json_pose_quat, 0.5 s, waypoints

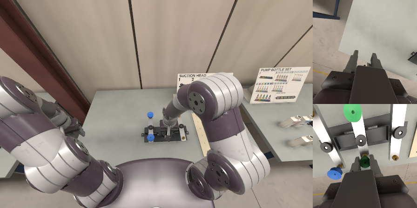R 308 -84 136, 0 0 -100, -1 -100 0, 29. L 297 414 189, -1 0 -100, 30 -96 0, 40. Base. Camera 18 -2 783, 63 -3 -78, -5 -100 0
{"right": {"position": [0.308, -0.084, 0.136], "rotation": [0.001, 1.000, -0.003, -0.001], "gripper": 0.029}, "left": {"position": [0.297, 0.414, 0.189], "rotation": [0.001, 0.989, 0.149, -0.003], "gripper": 0.040}, "base": [0.000, 0.000, 0.000]}

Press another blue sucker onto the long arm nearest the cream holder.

{"right": {"position": [0.308, -0.084, 0.143], "gripper": 0.038}}
